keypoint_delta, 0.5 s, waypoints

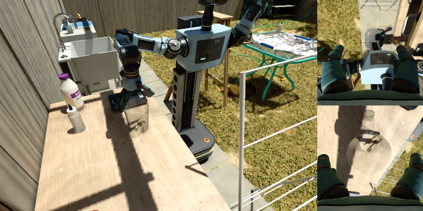R -116 464 613, 0 100 0, 72 0 69, 112, tips 18 -90 116, 19 89 117, -19 90 117, -19 -88 117. L 459 167 902, 0 100 0, -92 0 -39, 112, tips 19 66 131, 19 -66 131, -19 -66 131, -19 66 131. Camera 1513, -2 62 78, 100 3 0

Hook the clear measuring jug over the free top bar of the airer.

R500520499499499500499500500t500509506i500492505m500491504r500510506 L500500500500500500500500500
